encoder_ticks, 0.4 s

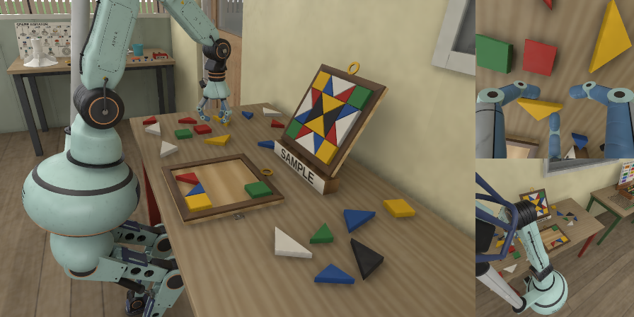R joints -11 4 122 -4 43 26, 351 67 876, 0 -1 -100, 98 -22 0, 49, tips 0 -33 134, 28 16 134, -28 16 134. Torso joints 155. Base. Camera -36 -1009 1323, 36 81 -47, 92 -39 2
1922,2089,3439,2004,2541,2348,49,0,-33,134,28,16,134,-28,16,134,155,0,0,2048

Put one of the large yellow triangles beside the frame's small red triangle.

1810,2213,3282,1987,2575,2253,50,0,-33,134,28,16,134,-29,16,134,155,0,0,2048
